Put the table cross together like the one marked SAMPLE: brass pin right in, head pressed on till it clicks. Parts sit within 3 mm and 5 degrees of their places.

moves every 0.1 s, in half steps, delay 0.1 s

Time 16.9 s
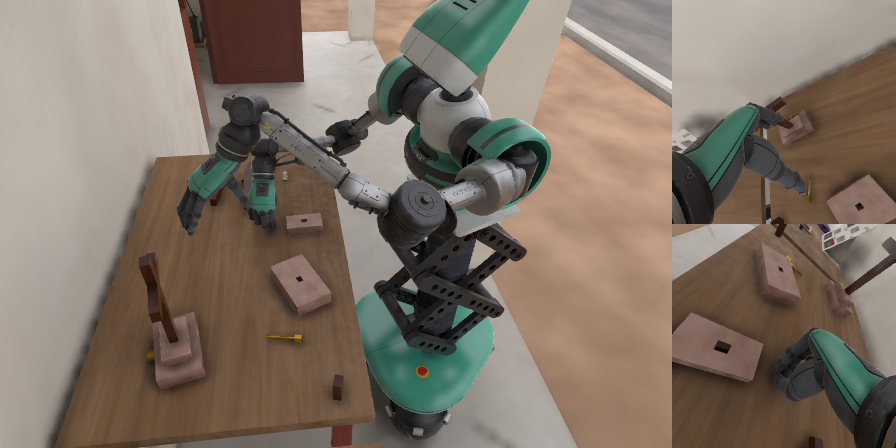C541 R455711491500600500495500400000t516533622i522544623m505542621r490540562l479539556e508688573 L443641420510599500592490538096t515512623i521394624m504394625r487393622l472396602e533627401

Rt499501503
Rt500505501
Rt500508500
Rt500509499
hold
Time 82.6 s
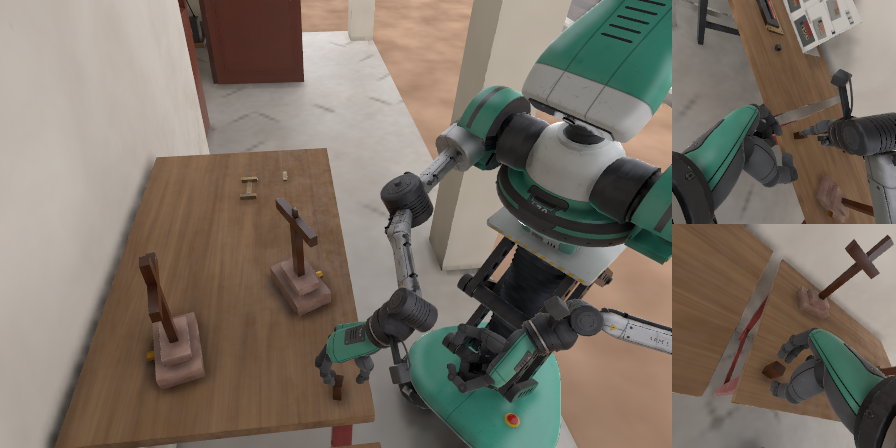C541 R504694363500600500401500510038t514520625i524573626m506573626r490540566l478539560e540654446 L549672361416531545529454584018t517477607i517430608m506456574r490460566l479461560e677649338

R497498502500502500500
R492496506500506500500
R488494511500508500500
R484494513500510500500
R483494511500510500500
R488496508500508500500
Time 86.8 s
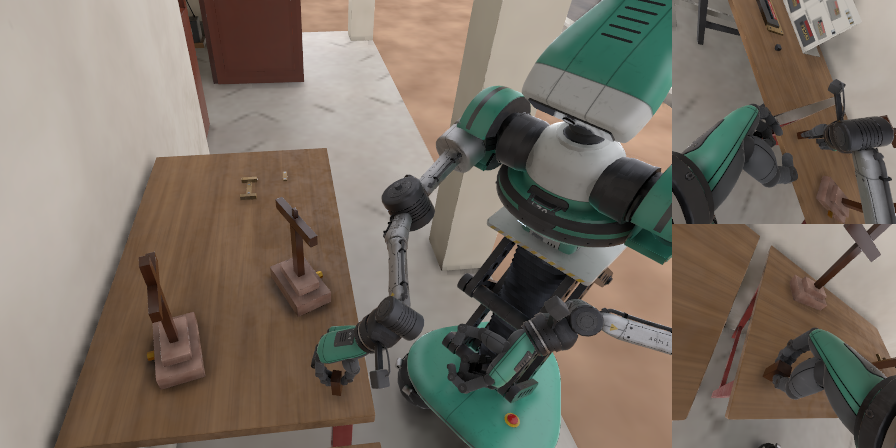C541 R499697367500600500402500521013t515531624i523559626m507560625r490541557l479541552e538655447 L549672361416531545529454584018t517477607i517430608m506456574r490460566l479461560e677649338

R474420537496488505500
R467418548494484506500t502514496i499492497r500502499
R466418554493482504500
R466420557493482504500
R465420559494480506500e461478572
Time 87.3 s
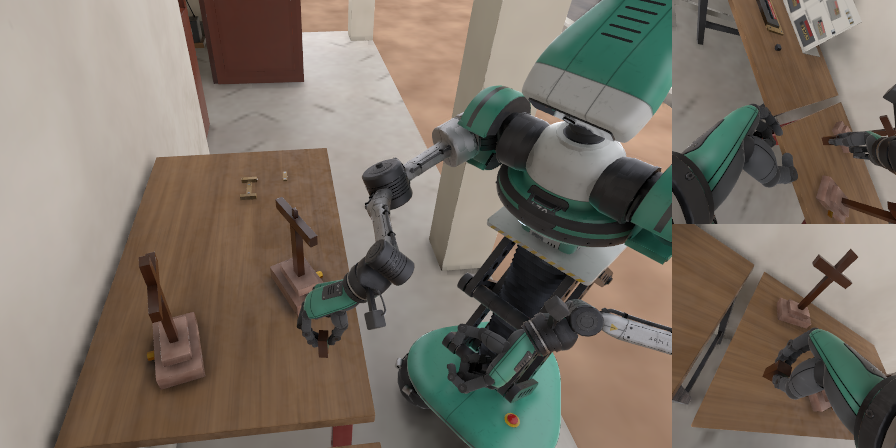C541 R492676378495600494400496507013t515531624i524559625m507560625r490543556l478542551e527651464 L549672361416531545529454584018t517477607i517430608m506456574r490460566l479461560e677649338

R467422563496480505500
R469422564498480504500
R471426568501480504500
R473428571501478504500
R475430574502478503500
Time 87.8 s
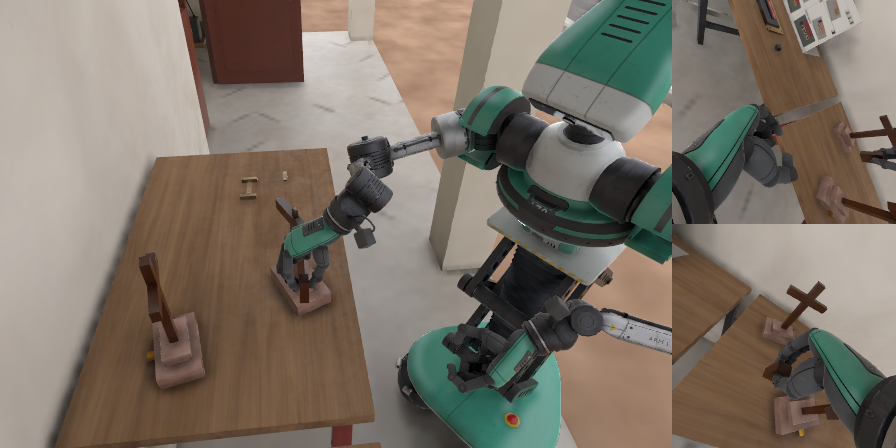C541 R484657394492599491401491491013t515531624i524559625m507560625r490543556l478542551e521646479 L549672361416531545529454584018t517477607i517430608m506456574r490460566l479461560e677649338

R479434579501478502500
R484438583503476501500e494478577
R489446587506476501500e499478578
R494452591507476500500
R500462589506476498500
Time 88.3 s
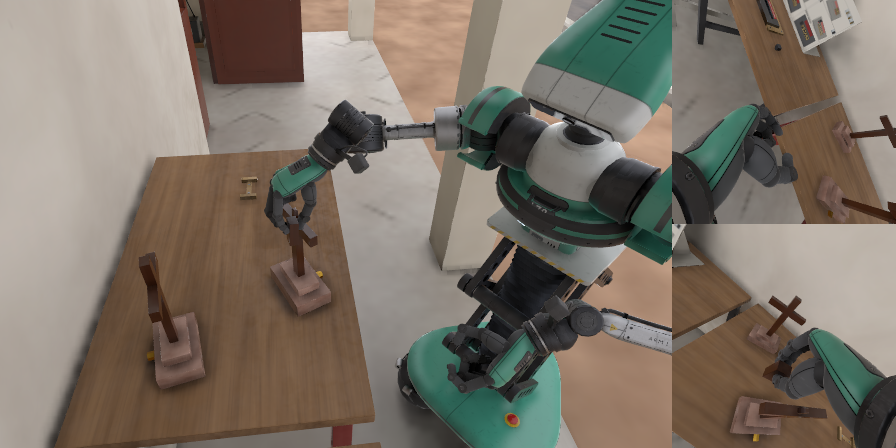C541 R479639418491599492406489467013t515531624i524559625m507560625r490543556l478542551e519640503 L549672361416531545529455584018t517477607i517430608m506456574r490460566l479461560e677649338

R502478583508478497500
R502492564506484498500
R503504544504490499500
R503512522503494498500
R501510509
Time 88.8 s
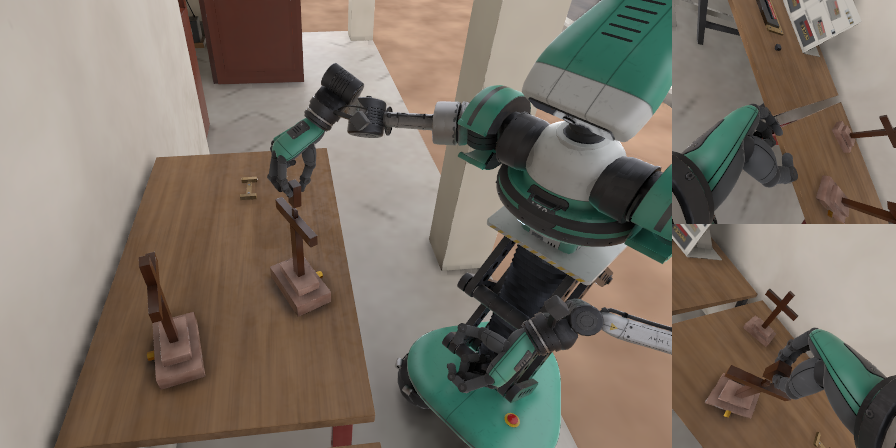C541 R479636435493600496412492452013t515531624i524559625m507560625r490543556l478542551e522640516 L549672361416531545529454584018t517477607i517430608m506456574r490460566l479461560e677649338

R501506502
R500502500
hold
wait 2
R498502501
R497506502
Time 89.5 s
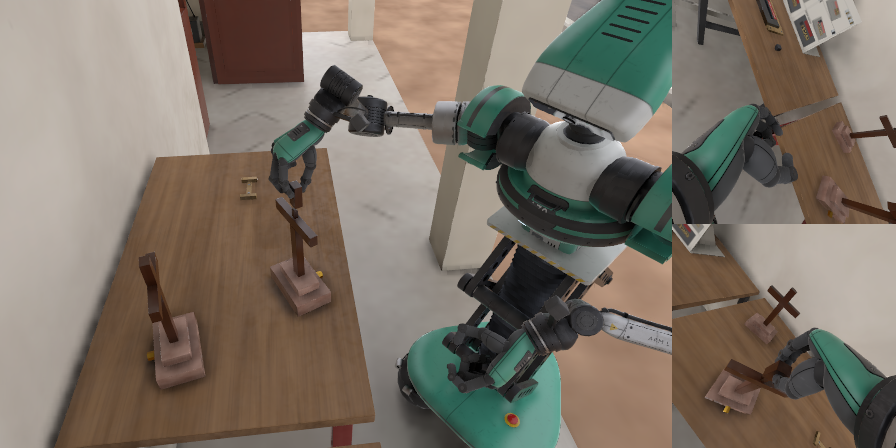C541 R479637436494600496413493452013t515531624i524559625m507560625r490543556l478542551e522640517 L549672361416531545529454584018t517477607i517430608m506456574r490460566l479461560e677649338

R495508503502500499500
R497508502501498497500
R497510502
R497510502
R500510500
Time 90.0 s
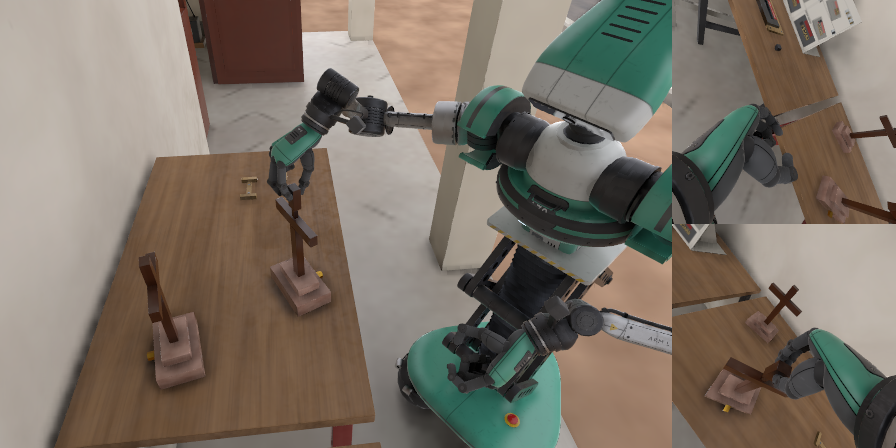C541 R478640436495600496413494451013t515531624i524559625m507560625r490543556l478542551e522641518 L549672361416531545529454584018t517477607i517430608m506456574r490460566l479461560e677649338

R500510500
R500510500
R500512500
R500512500
R501512502
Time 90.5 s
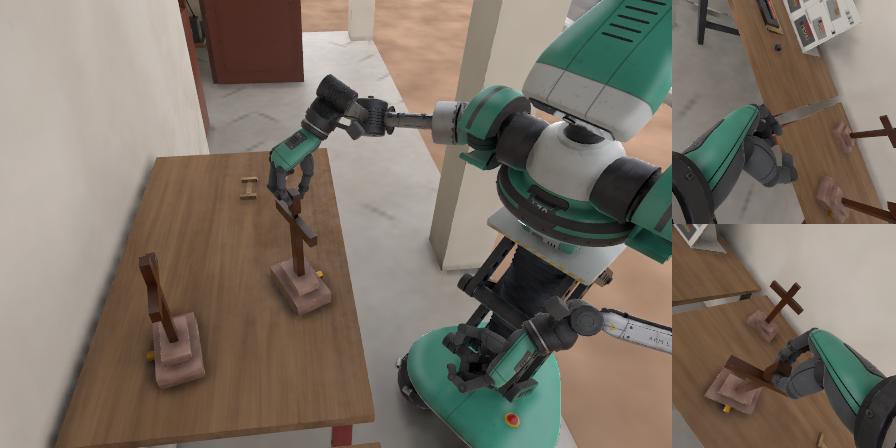C541 R478643436495600496413494451013t515531624i524559625m507560625r490543556l478542551e523642519 L549672361416531545529454584018t517477607i517430608m506456574r490460566l479461560e677649338

R500512500502500499500
hold
hold
R500504500
hold
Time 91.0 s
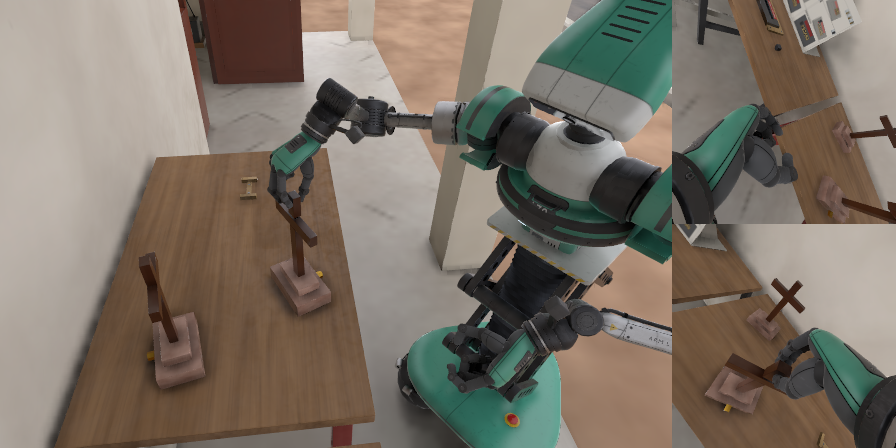C541 R478644436495600497413494451013t515531624i524559625m507560625r490543556l478542551e523642519 L549672361416531545529454584018t517477607i517430608m506456574r490460566l479461560e677649338

Rt502509498i499496499m499497499
Rt500501500i500499500m500499500
Rt500499500i500501500m500501500
Rt500499500i500501500m500502500
Rt500498500i500502500m500502500
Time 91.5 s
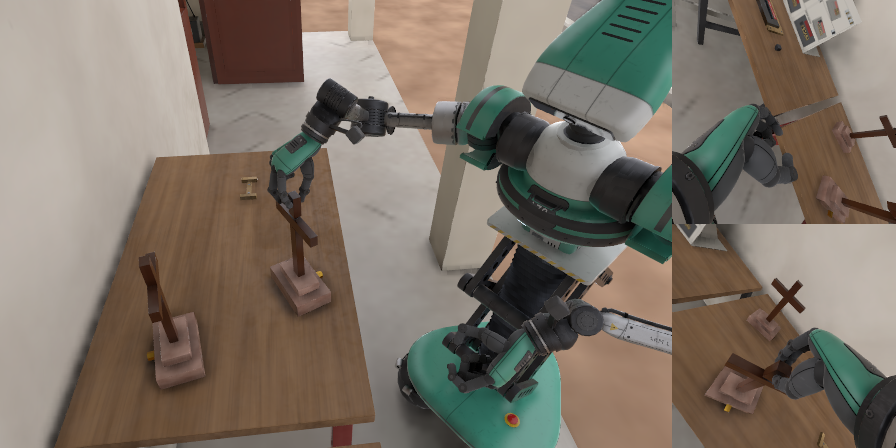C541 R478644436495600497413494451015t515530625i524560626m507560625r490543556l478542551e523642519 L549672361416531545529454584018t517477607i517430608m506456574r490460566l479461560e677649338

Rt500498500i500503500m500503500
Rt500495500i500507500m500506500r500498502l500499502
Rt500496500r500499504l500499503
Rt500498500m500504500r500498507l501498506
Rr500499506l500499504
